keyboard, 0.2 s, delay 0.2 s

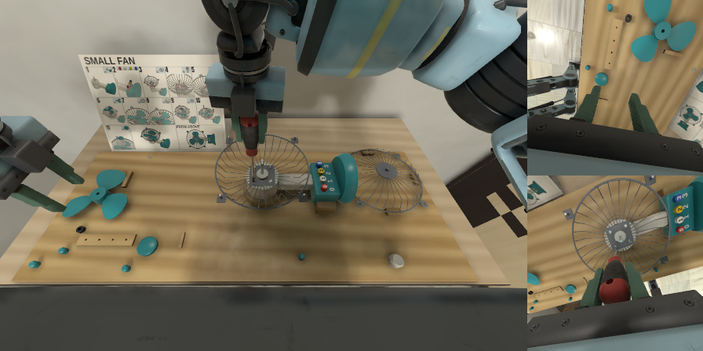R -25 253 275, -1 100 1, 99 1 -11, 33. L -352 289 169, 0 100 -1, 1 1 100, 46. Base. Head 0 55. Camera 515, 0 82 58, 100 0 0

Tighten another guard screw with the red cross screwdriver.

R> a1 f1 s1 i1 q23 x33
